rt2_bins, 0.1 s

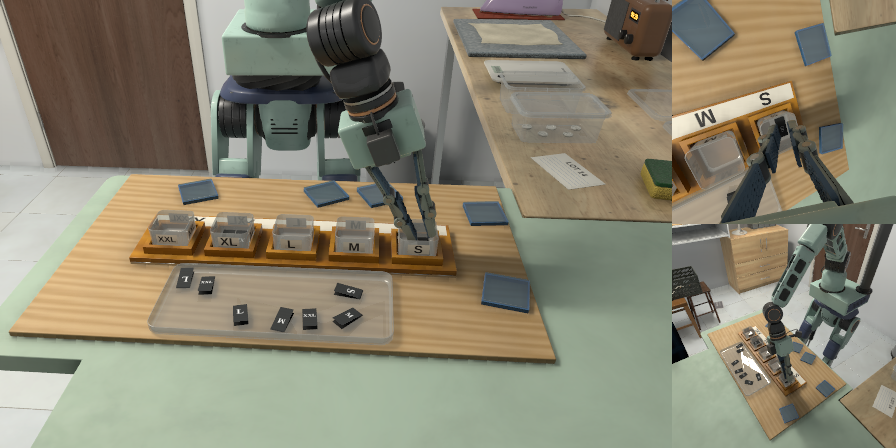R 543 234 66, 2 38 -93, 6 92 38, 18. Base. Camera 1174 122 492, -83 0 -56, 0 100 0

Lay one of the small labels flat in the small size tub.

0 129 124 136 127 127 131 221 128 128 128
